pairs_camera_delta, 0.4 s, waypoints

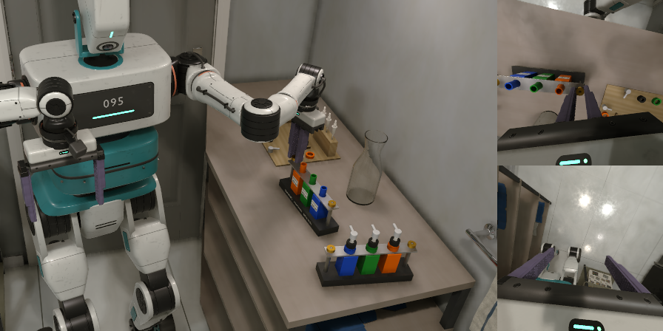R -379 84 1242, -10 81 58, -87 22 -45, 128. L 136 -28 1731, -10 81 58, -62 -51 60, 20. Base. Camera 1088, 10 -81 -58

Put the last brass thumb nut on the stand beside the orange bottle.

R: position x=+1 y=+0 z=+0 rotation rx=+0.0 ry=+0.0 rz=+0.1 | L: position x=+0 y=+1 z=+1 rotation rx=-4.2 ry=+34.3 rz=+24.9 grip=-10 | base forward=+0 left=+0 turn_left=+0.0
